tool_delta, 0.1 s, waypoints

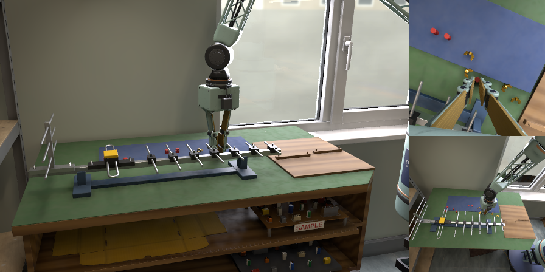R 50 465 1319, 0 100 0, 87 0 49, 14. Base. Camera 1293, 0 29 96, 100 0 0

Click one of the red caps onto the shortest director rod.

R500500485500500502486
